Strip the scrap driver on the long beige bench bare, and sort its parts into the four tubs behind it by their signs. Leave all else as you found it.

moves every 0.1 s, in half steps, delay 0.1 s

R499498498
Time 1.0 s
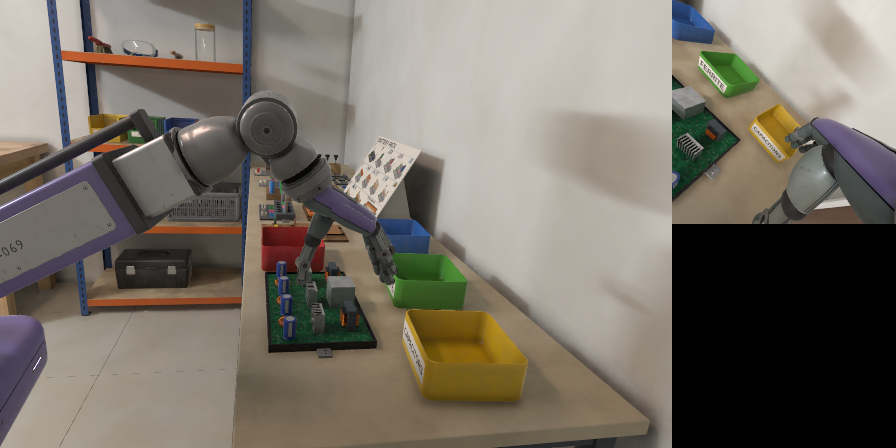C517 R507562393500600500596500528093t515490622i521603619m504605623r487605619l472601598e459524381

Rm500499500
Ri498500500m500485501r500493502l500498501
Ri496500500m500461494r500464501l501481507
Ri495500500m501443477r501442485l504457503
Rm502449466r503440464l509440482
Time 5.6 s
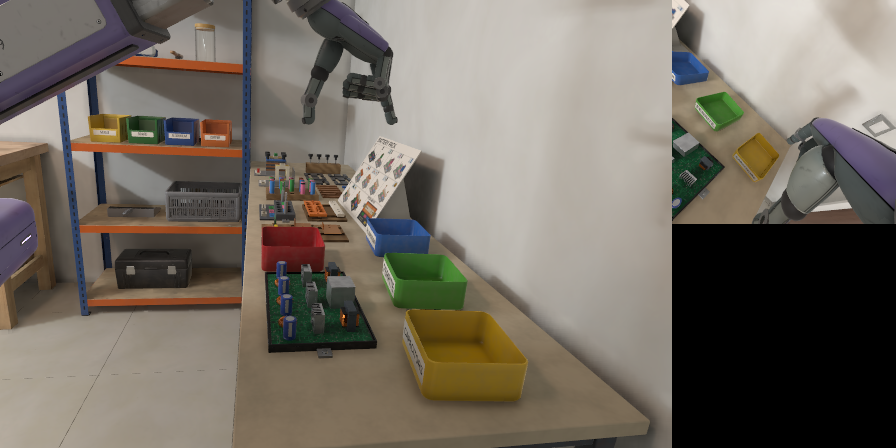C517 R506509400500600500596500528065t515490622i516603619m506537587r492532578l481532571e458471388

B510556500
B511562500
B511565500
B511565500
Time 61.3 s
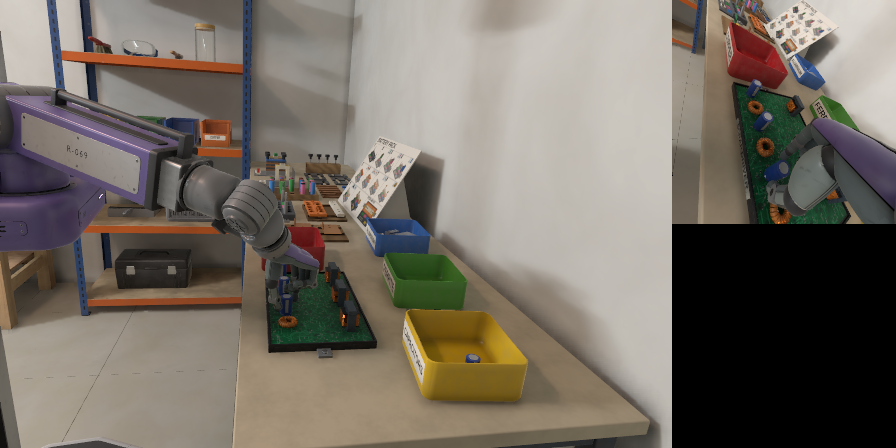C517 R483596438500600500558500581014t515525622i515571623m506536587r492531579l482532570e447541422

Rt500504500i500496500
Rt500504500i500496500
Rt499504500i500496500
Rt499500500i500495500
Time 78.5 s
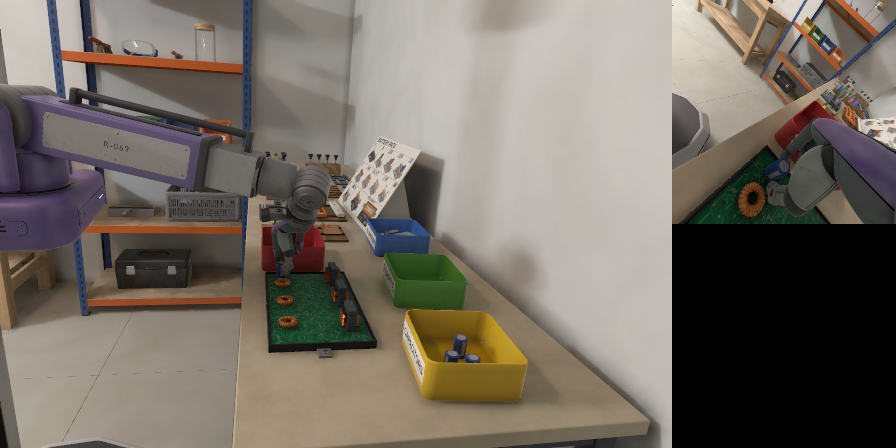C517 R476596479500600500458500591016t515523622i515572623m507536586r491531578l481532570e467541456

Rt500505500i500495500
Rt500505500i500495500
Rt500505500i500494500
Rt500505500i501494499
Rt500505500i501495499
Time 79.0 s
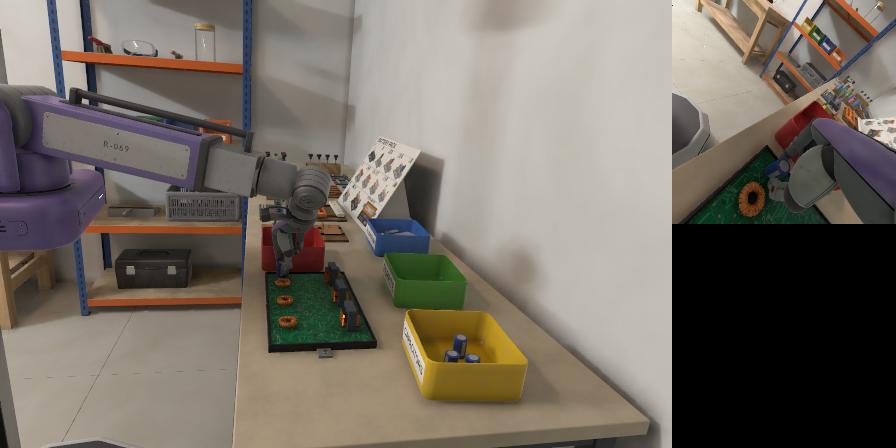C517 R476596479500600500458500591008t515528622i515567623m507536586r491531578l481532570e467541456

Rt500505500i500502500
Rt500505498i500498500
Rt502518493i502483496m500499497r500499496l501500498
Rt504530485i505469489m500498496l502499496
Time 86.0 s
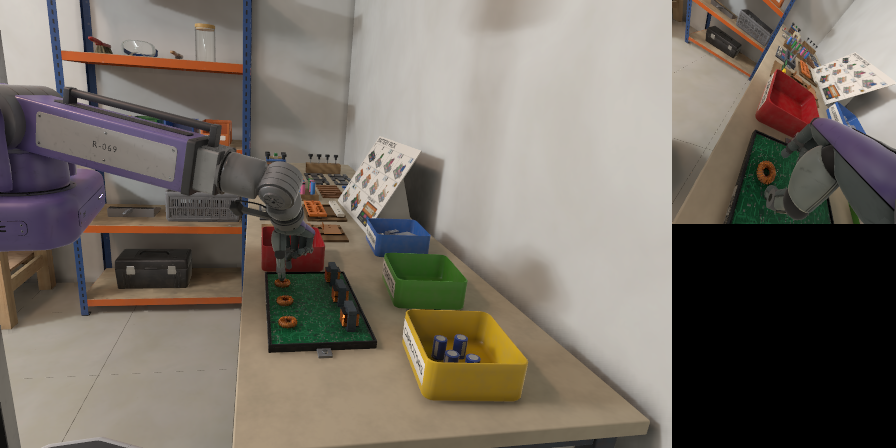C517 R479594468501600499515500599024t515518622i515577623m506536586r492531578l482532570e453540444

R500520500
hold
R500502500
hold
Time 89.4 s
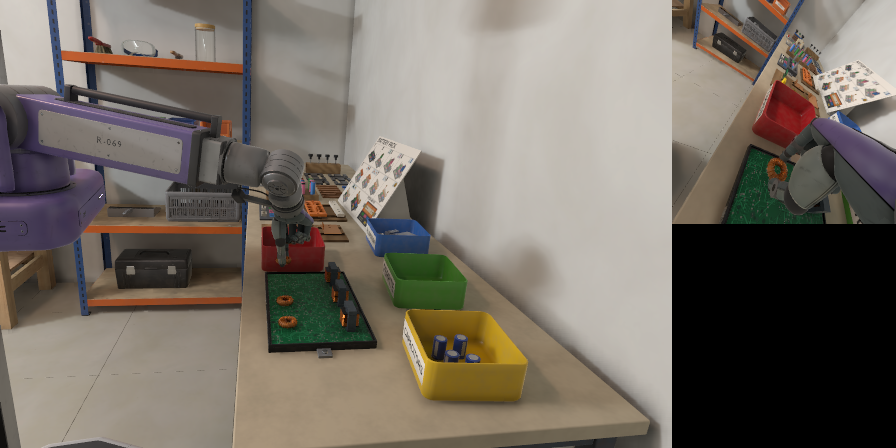C517 R477585477500600499509501600007t515527622i516567623m507532572r492528566l483531557e454531453

R484484602502484499500m500501498r500501497
R478496604502484499500
R474506599503484501500
R470520596503484501500
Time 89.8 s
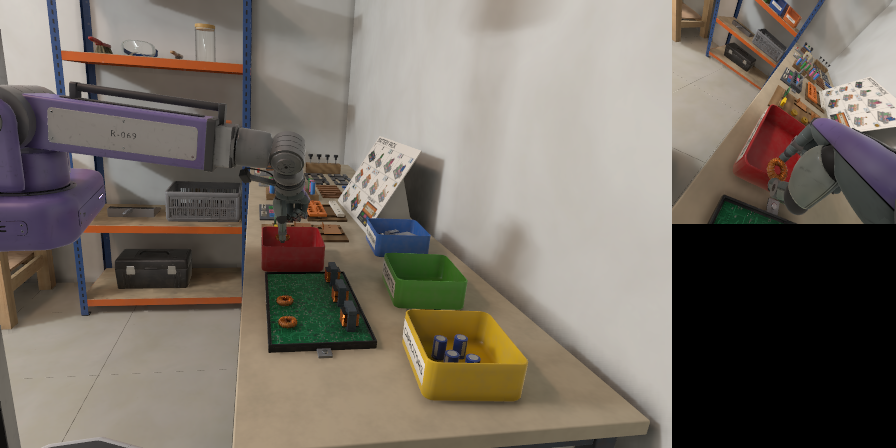C517 R474582497500600499498501600008t515527622i516567623m507533570r492529565l483531557e453530467

R469538588502486499500
R472556570502488499500
R482570546502490499500
R491564521502494499500
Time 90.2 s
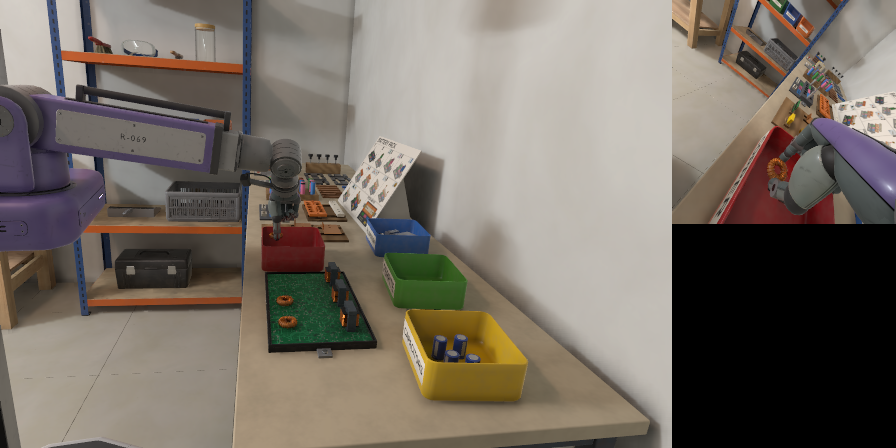C517 R468590515500600499487501599008t515527622i516567623m507533570r492529564l483531557e451536482

R496546506
R497524499500498500500
R499510498
hold
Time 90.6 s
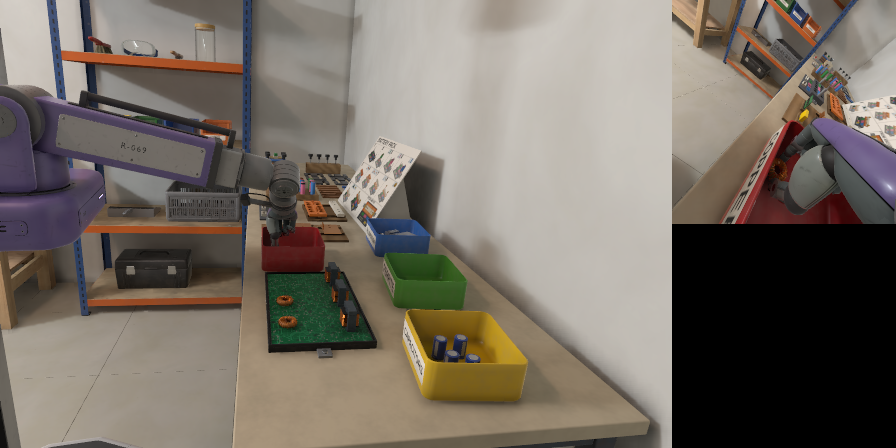C517 R467600518500600500484500599008t515527622i516567623m507533570r492529564l483531557e451544485

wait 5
R501498497
hold
hold
hold
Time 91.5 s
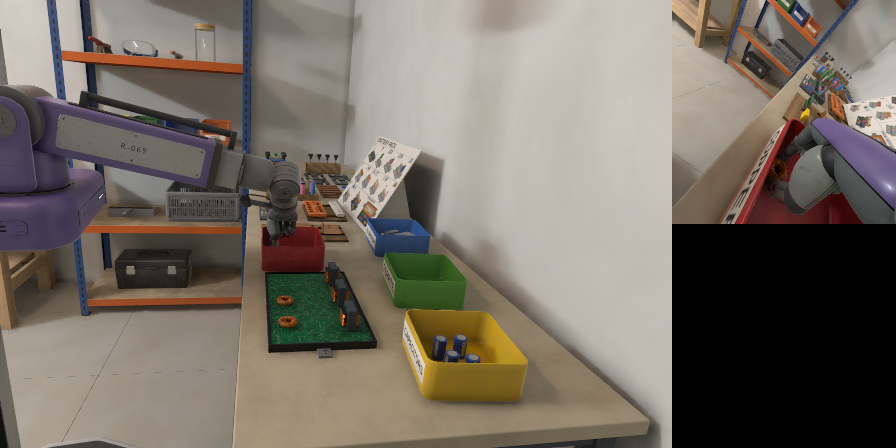C517 R467601518500600500484500599008t515527622i516567623m507533570r492529564l483531557e452545485

R499500498t503523492i503476494r500500499
Rt499500500i499500500r499500500l499500500
R499502498t500499500i501500500r499500500l499500500
Ri501500500r500500499l501500500
R499496498t501500500i501500500r501500500l501500500
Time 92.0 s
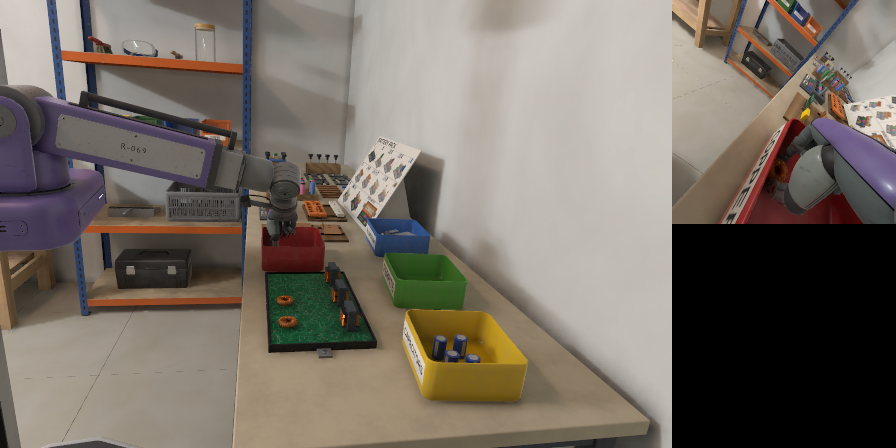C517 R467601518500600500484500599011t515525622i516570623m507533570r492529564l482531557e452545485

R499490498i500501500
R499472498t500496499i500504500m500500501r500500501l500500501
R500454494501502502500t500491499i499509500m500502505r499501506l500499505
R505434470501506502500t500492500m500501510l500501509
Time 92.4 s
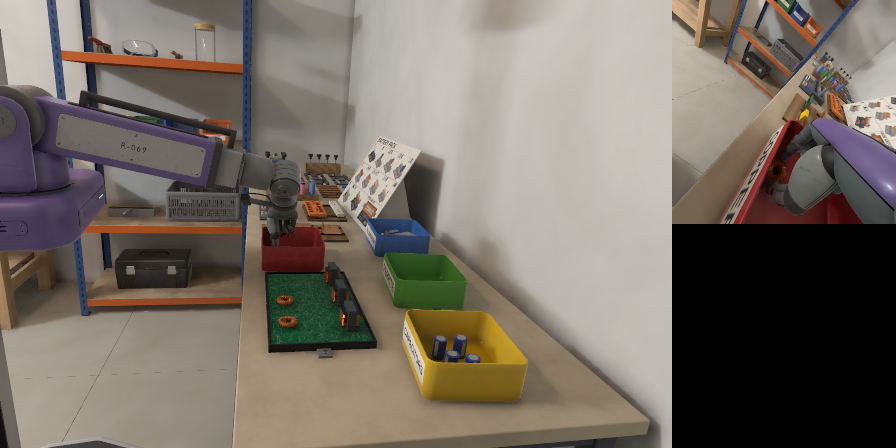C517 R467599518500600500484500599013t515524622i516571623m507533570r493529565l483531557e452543484

R511424443500508500500t500496500i499504500m500502512l500501506
R516436418500510500500i500499500m500501507r500501503l500501504
R519458399500512500500t500501500m500502505r500501503l500500505
R523476387500514500500l500500505
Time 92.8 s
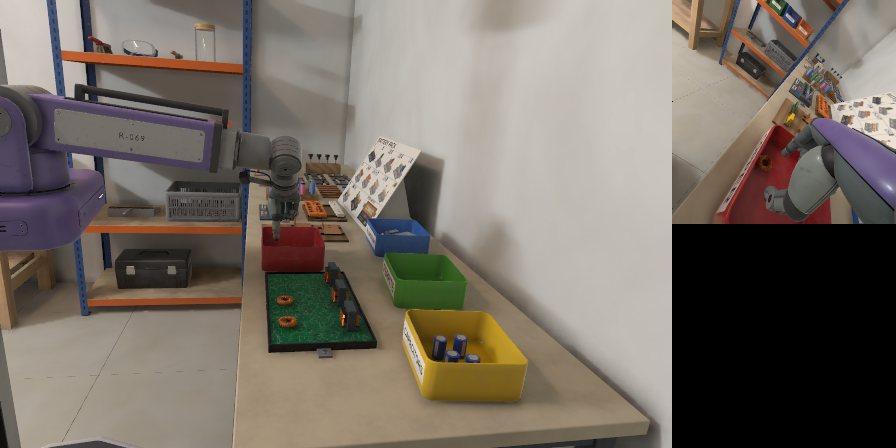C517 R469585508500600500490500599024t515517622i515578623m507534582r492530571l482531564e451532476

R523486382500514500500m499501503r499501503l500500504
R524494384500512500500m499501503r499501503l500501502
R523500382498512501500l500501502
R524506384498512501500r500500502l501501502
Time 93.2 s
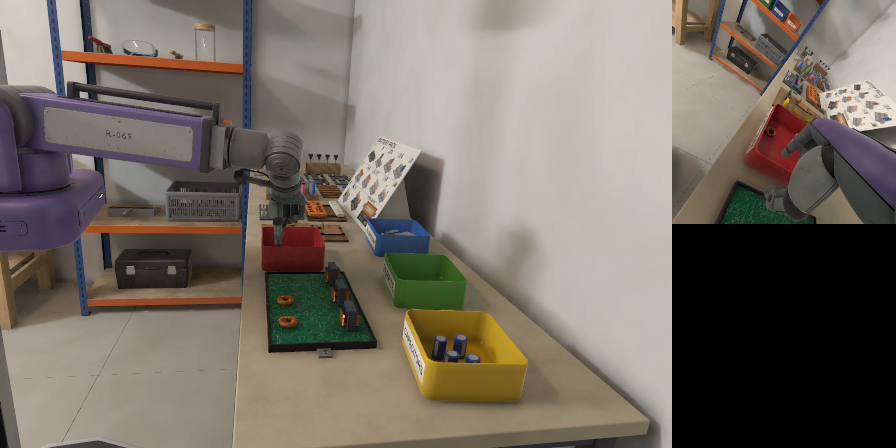C517 R474581484500600501499499600024t515517622i515577623m506536585r491531576l482531568e453529456

R523512387498512501500l501501502
R523524387497514499500
R519538395497512499500
R515558420498510501500
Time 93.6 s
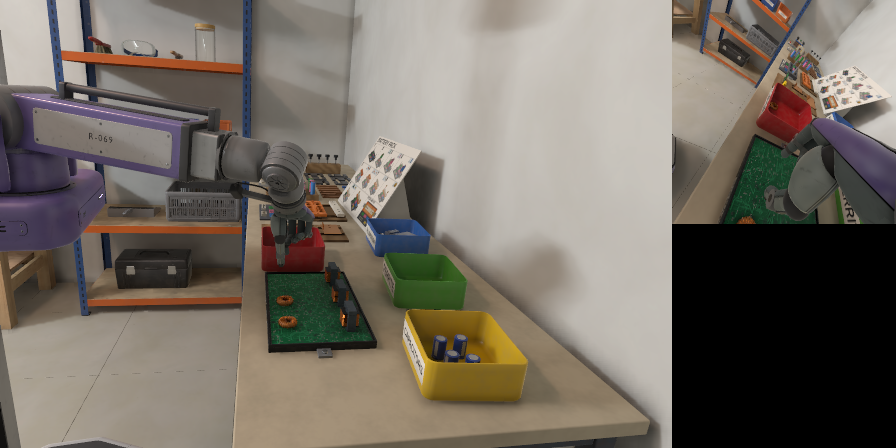C517 R479584460500600501509499600024t515517622i515577623m506536586r491532578l482532570e456532437

R512572445498508501500
R506562472
R500540489
R497520499
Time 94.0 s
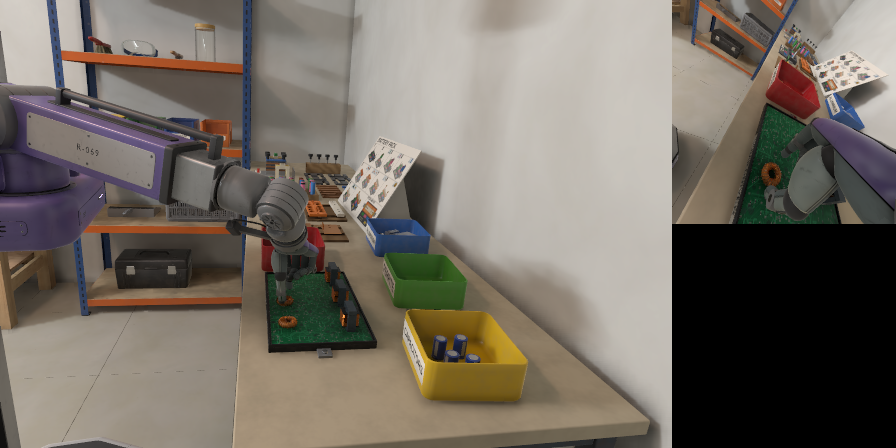C517 R482597448500600501514499599024t515517622i515577623m506536586r491531578l482532570e458542427

hold
hold
hold
Rt500501500
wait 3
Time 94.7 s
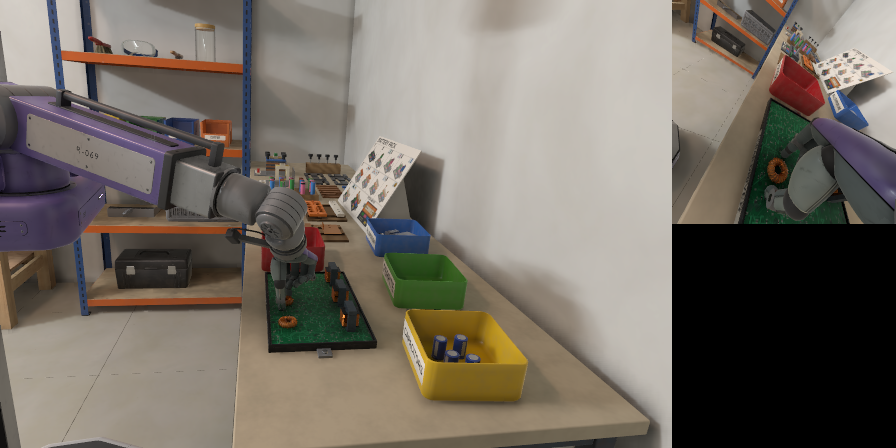C517 R482599448500600500514500599023t515519622i515577623m506536586r491531578l482532570e458544427

Rt500503500i500501500
Rt500504500i499500500
Rt500504500
Rt500504500
Rt500504500i500501500
Ri500502500
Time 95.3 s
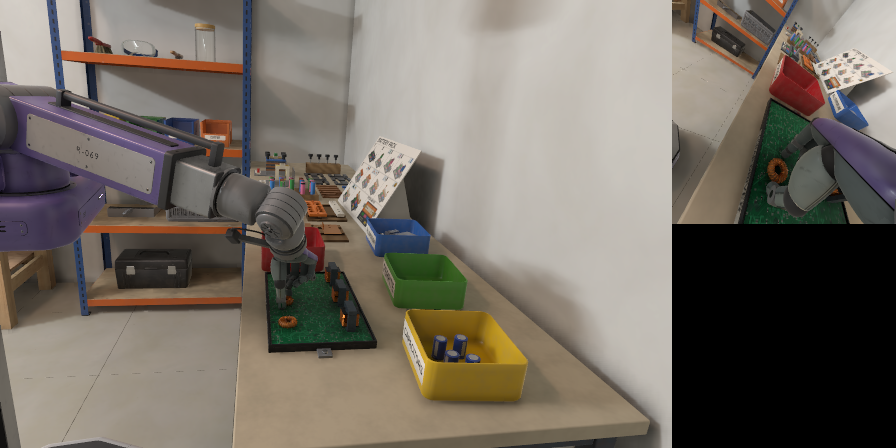C517 R482599448500600500514500599019t515523622i515577623m506536586r491531578l482532570e458544427

Rt500504500i500507500
Rt500504500
Rt500501500
Rt501509497i501491500m500499499r500499498l500500499
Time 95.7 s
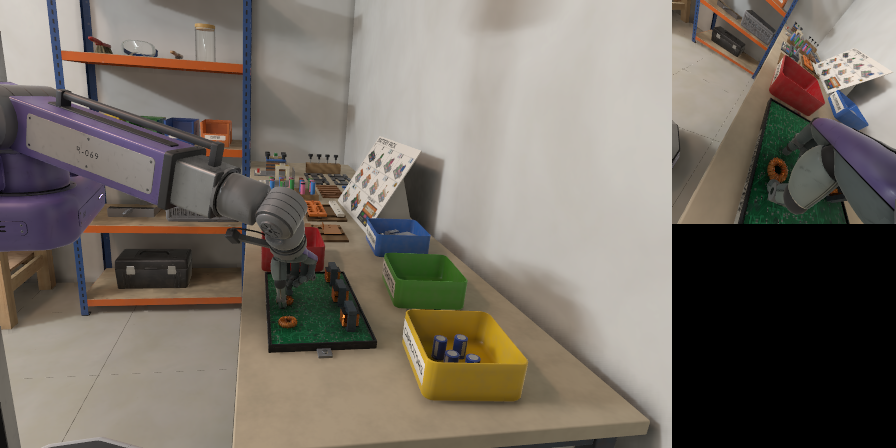C517 R482599448500600500514500599019t515525622i515583623m506537586r491531578l482532570e458544427

Rt502524491i502474498m501498496r500499496l501499497
Rt504537482i504459492l502499496
Rt505538480i504464489m500498496r500499496l502499496
Rt506544477i507461484m500498496r500499496l502500496
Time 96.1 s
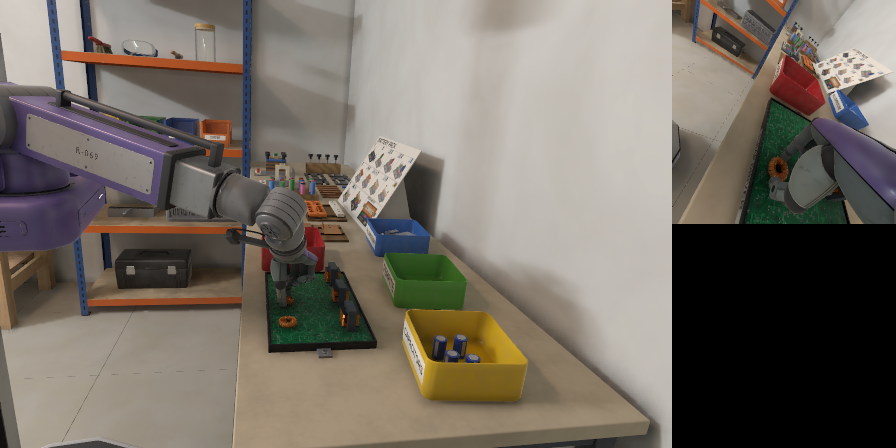C517 R482600447500600500514500599008t515529621i515570623m507535583r491531575l483531567e458544427

R501496502t506544476m500498496r500499496l501499496
R499492503i504461483m500499496r500499496l501499496
R499490503t506544475m500499496r500499496l501499496
R500486504m500499496r500499496
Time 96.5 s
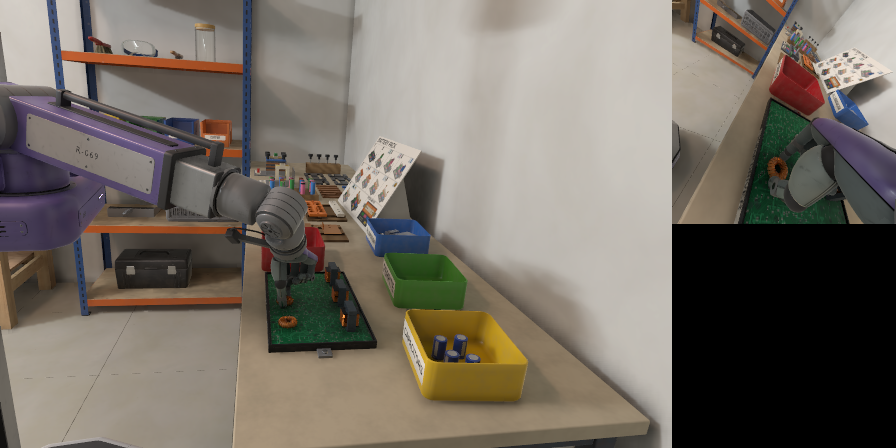C517 R482599447500600500514500599007t515529622i516570623m507533578r492529571l484530561e458544427

R500476504m500499496r500499496
R498458505t506545474m500499496r500499496l500501499
R495448519500498500500
R492434544500494500500t507542475i506459483m500500497r500500496l500501499
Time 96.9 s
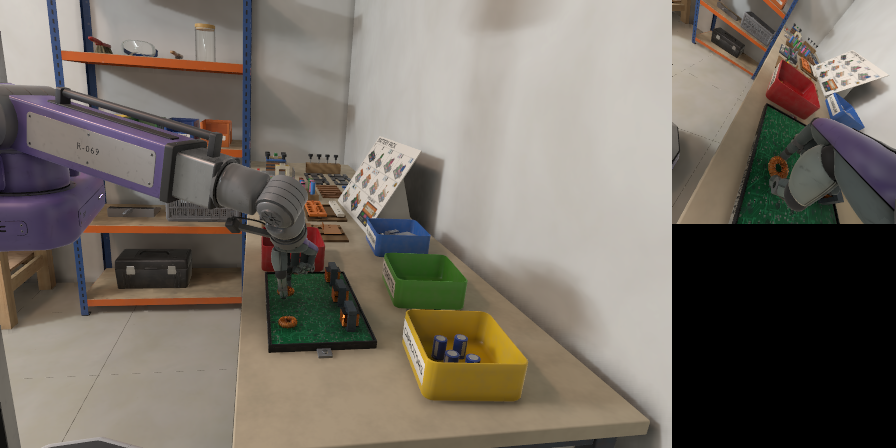C517 R481592449500600500514500599005t515531622i516572623m507531573r492528567l483530558e457538428

R486436571500490500500
R479452591500488500500
R476470605502488499500i506458483m500501498r500501497
R476482609502488499500
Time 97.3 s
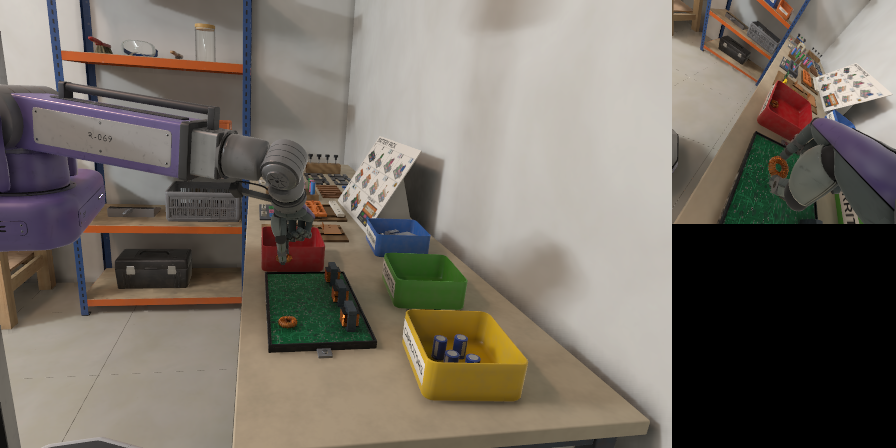C517 R478582464500600499507501600005t515531622i516572623m507532571r492528565l483531557e456530439

R477490611503486501500
R478498611503486501500
R478504611502488499500
R477508611502488499500
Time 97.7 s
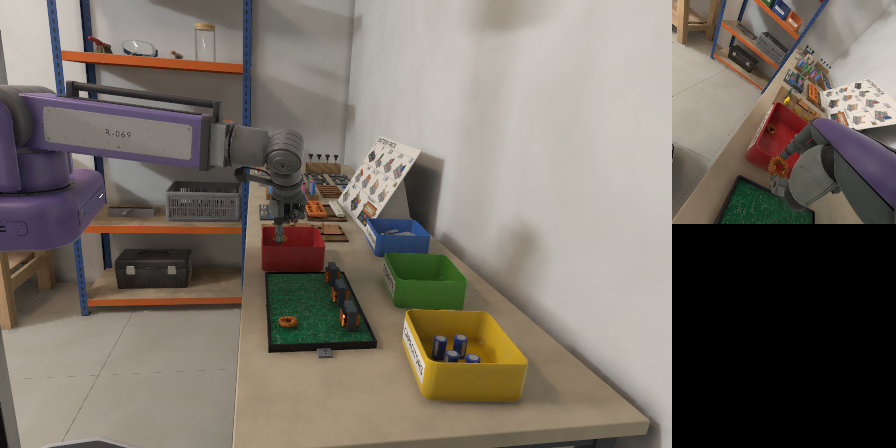C517 R474580488500600499497501600005t515531622i516572623m507532569r492529564l483531557e453528458

R476516609502488499500
R479530606503488501500
R481546590503490501500
R487564564502492499500
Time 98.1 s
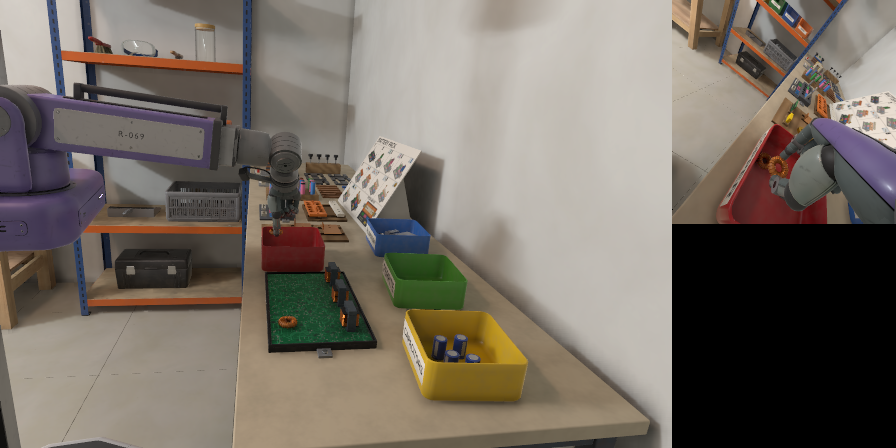C517 R469585511500600499488501599005t515531622i516572623m507532569r492529564l483531557e451531477

R494564537502494499500
R497548514
R499526503
R499510498
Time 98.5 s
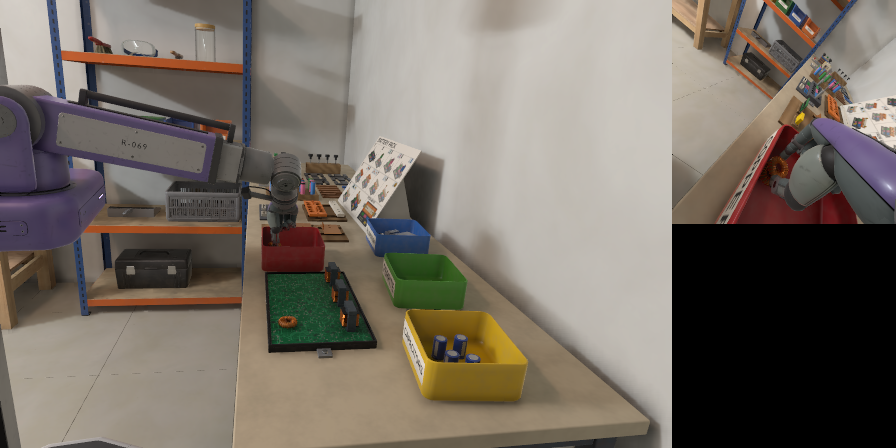C517 R467597518500600500485500599005t515531622i516572623m507532569r492529564l483531557e452541484

hold
hold
R499500498t505533484i504467490
Rt502512496i501488498r500500499l501500500
R499500498t500499500i500501500r500500501l501500500
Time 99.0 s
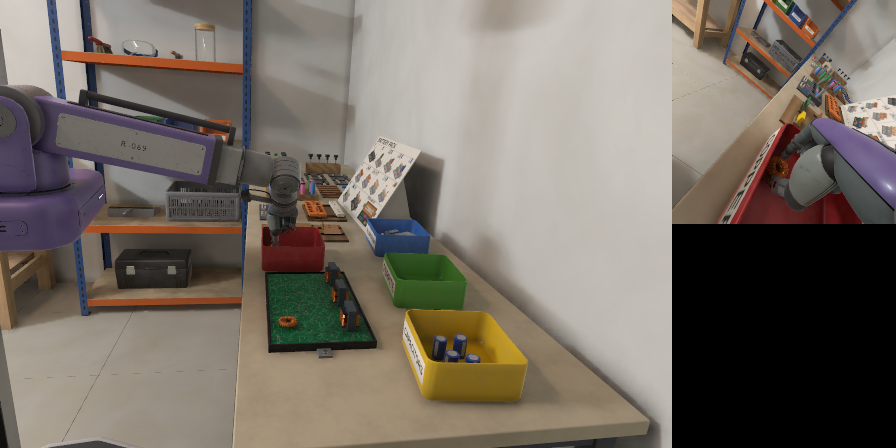C517 R467598518500600500485500599006t515531622i516572623m507532569r492529564l483531557e452542484

R499500498r499500500l500500501
R499498498t500499500r500500499l500500501
R499492498i500500499r500500499
R499476498t500498499i500502500
